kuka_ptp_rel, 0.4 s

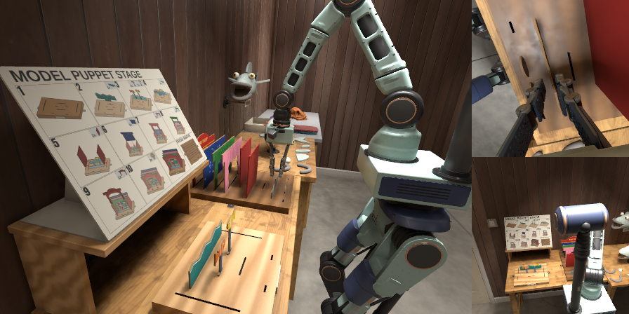R joints 19 27 7 130 -8 23 -95, 385 -80 71, 1 0 -100, 100 0 1, 20. Torso joints 401. Base. Camera 302 857 448, 25 -91 -33, -96 -27 3

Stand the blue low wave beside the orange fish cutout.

PTP_REL {A1 -1.21, A2 5.51, A3 -1.46, A4 -0.54, A5 -1.41, A6 -5.02, A7 1.25}
